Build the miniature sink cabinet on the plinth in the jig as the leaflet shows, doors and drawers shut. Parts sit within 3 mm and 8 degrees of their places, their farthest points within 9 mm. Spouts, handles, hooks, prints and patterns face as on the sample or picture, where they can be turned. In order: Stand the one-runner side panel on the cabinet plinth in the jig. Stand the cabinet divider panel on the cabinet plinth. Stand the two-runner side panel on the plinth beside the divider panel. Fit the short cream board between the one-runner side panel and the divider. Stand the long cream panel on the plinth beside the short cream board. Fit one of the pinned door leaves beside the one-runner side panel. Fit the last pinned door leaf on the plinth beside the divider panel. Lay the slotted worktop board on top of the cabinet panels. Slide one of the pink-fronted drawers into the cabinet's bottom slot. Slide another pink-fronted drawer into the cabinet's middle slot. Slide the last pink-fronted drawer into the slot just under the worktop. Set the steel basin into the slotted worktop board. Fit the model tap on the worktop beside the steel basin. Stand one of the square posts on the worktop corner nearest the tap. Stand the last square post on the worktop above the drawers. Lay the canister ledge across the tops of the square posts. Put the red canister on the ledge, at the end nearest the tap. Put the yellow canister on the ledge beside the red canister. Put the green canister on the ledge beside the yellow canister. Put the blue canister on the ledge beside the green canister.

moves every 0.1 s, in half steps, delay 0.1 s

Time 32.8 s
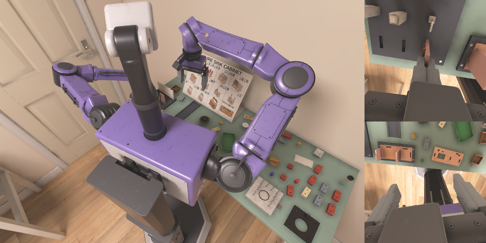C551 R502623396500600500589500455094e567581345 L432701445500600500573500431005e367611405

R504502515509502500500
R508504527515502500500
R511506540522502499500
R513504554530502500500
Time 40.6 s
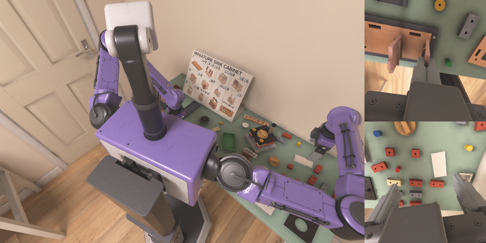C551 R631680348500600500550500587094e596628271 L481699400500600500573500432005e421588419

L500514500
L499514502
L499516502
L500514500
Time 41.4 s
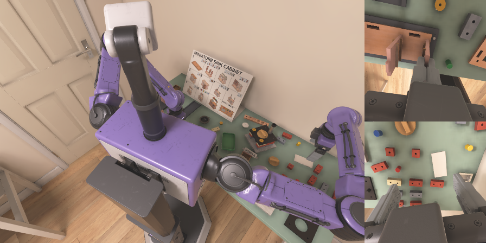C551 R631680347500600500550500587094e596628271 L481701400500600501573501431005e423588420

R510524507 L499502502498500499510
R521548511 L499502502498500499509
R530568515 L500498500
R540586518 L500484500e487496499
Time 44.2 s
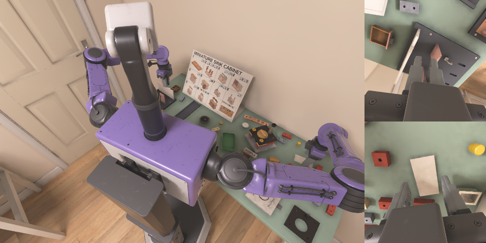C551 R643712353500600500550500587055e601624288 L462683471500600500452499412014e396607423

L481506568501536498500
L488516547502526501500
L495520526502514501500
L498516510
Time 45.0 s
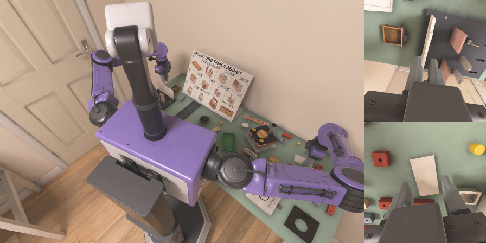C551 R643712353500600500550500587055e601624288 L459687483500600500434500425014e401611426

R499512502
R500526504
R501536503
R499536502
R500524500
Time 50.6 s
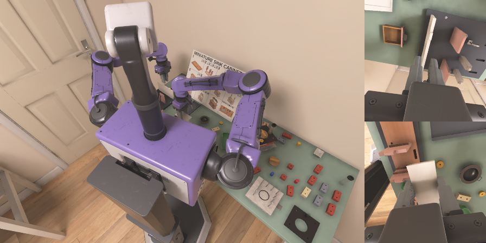C551 R486688410501600499566500575042e551603367 L459687483500600500434500425014e400612426

R394500538501504503500e398528523
R415510530e417530516
R438522521e439530510
R467532512502502501500e464528506
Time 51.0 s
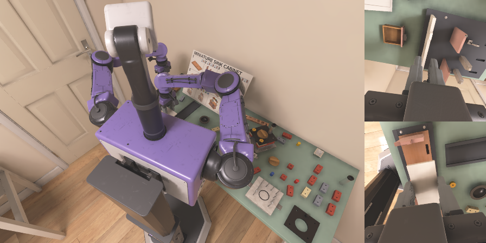C551 R467688417501600499568500573042e533608372 L458687483500600500434500425014e400612426

R486532507
R497522503
hold
hold
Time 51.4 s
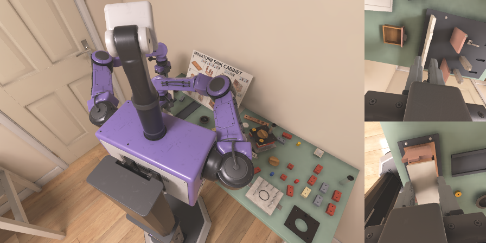C551 R463693418500600500569500573042e528612373 L459687483500600500434500425014e400612426

hold
R499502497
R497506497499500502500
R497512497
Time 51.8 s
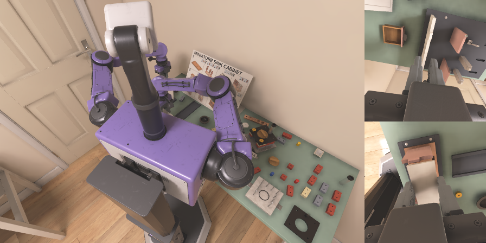C551 R462694418500600500569500573042e528612373 L459687483500600500434500425014e400612426

R501516498
R500528500
R500540500e503532503
R500548500e504548506
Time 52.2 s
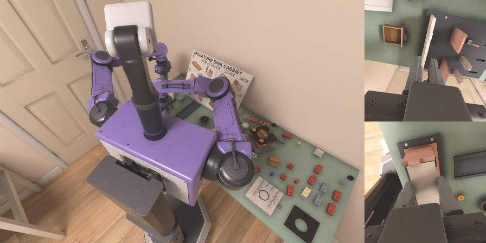C551 R462698418499600500569501573042e528614373 L459687483500600500434500425014e400612426

R501546498e505542504
R500534500e499528502
R500520500
hold
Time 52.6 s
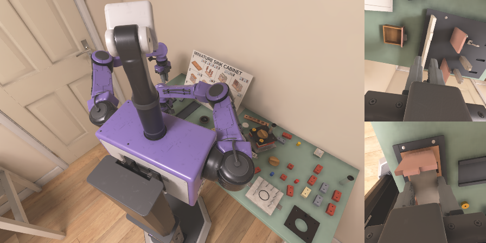C551 R462706418499600499569501573042e528621374 L459687483500600500434500425014e400612426

L500498500
hold
hold
R500502500500500500510 L493510506500504500504
R500500500500500500509 L486520511500506500500
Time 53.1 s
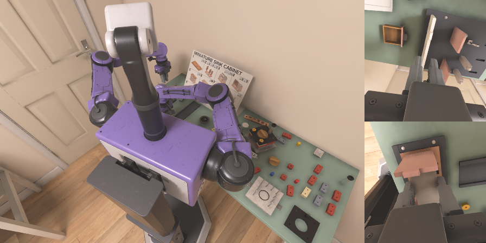C551 R462706418499600500569501573047e528622374 L458687483500600500434500425016e400613426

R500488500 L484528512
R502472501 L488530508500504500500
R510448502 L494522504
R523432503
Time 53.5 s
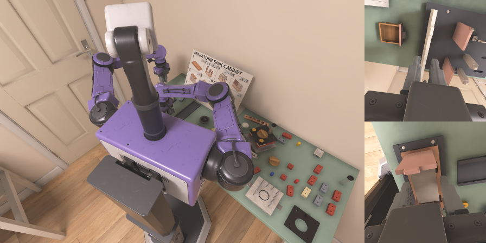C551 R462703418500600500569501573051e528620374 L456692485500600500431500427018e400615426

R545430511e546462494
R571442518
R594458526
R607472530
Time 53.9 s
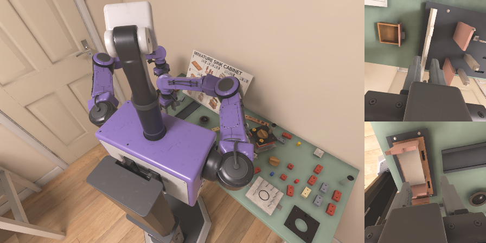C551 R472691420499600500569500573051e535613373 L456692485500600500431500428018e400615427

R615478531e577492484
R617478532e573496482
R617478532e571498479
R615478531e562498479
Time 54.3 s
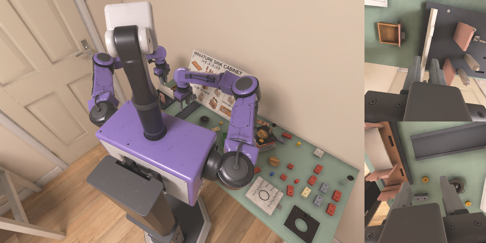C551 R493687426499600500569501573051e550611370 L456692485500600500431500428018e400615427

R615480531e558500477
R615480531501500498500e552500477
R615480531e546502479
R611480531e539504480
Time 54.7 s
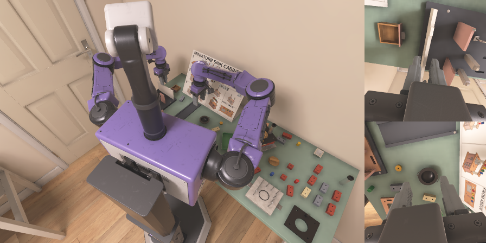C551 R514683432499600500569500573051e561611365 L456692485500600500431500428018e400615427

R597486527e531508485
R578498521
R549510513
R525518507
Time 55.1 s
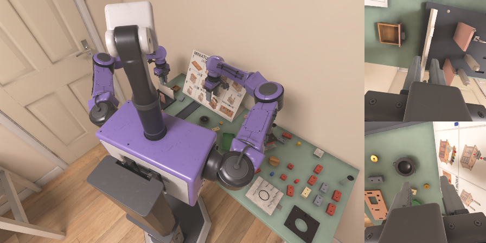C551 R532681436499600500569500573051e567612362 L456692485500600500431500428018e400615427

R508516501
hold
hold
hold
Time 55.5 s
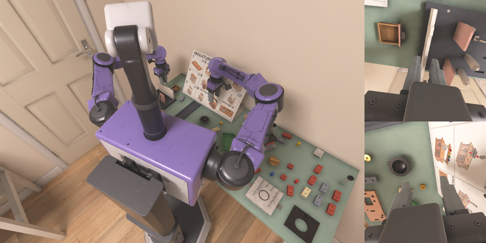C551 R533684437500600500569500573051e568613362 L456692485500600500431500428018e400615427

L501508498500498500500
L502518496
L501532498
L501540498
L500540500
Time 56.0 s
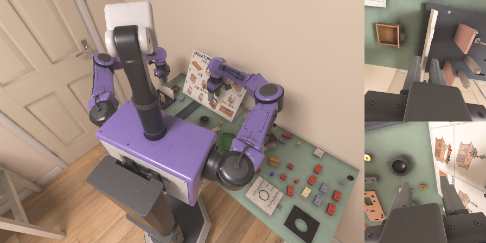C551 R533684437500600500569500573051e568613362 L456695485500600500432500427018e401616427

L500530500
L500516500
hold
hold
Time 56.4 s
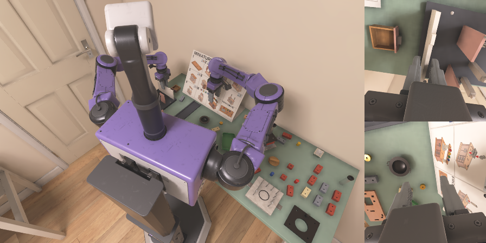C551 R533684437500600500569500573051e568613362 L456701485500600500432500427018e402618427

L500500500500500500482
hold
L500500500
hold
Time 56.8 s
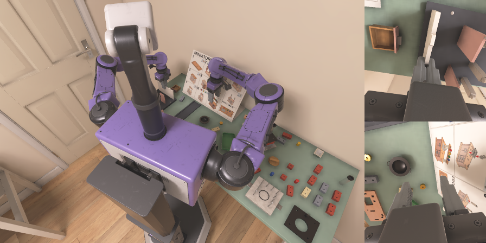C551 R533684437500600500569500573051e568613362 L456701485500600500432500427005e402618427

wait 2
L500486500
L501468498
L501436494e484478493
L504414482
L510400463
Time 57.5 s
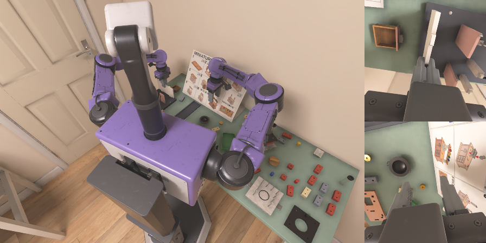C551 R534684437500600500569500573051e568613362 L456696485500600500432500427005e401616427

L518406440
L524426415
L531448395e466470478
L534472382e469478480
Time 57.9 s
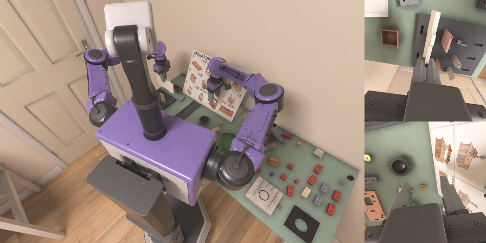C551 R533684437500600500569500573051e568613362 L459679475500600501432501427005e395608423

L537486376e477482483
L538494375e486484487
L538496375e495482491
L535500376e501482494
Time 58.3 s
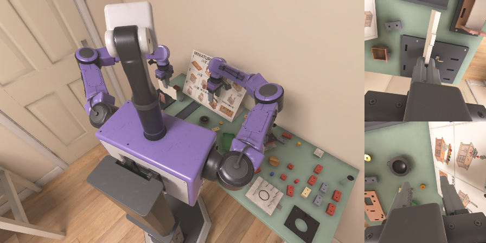C551 R533684437500600500569500573051e568614362 L465675453500600501432501427005e390604420

L534510377e509486500
L530530391
L527552409
L518576438
